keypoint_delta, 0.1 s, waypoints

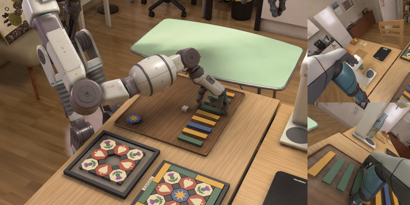R 235 1111 1467, 0 100 0, 87 0 -49, 66, tips 21 -1 153, 21 117 155, 9 55 91. L 370 636 1437, 0 100 0, -65 0 76, 119, tips 22 14 152, 30 -130 154, 6 -130 154. Camera 1135, -1 59 80, 100 1 0

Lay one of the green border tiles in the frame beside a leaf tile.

R500499500513499493487499507t500509501i500491502m500500496 L500499500
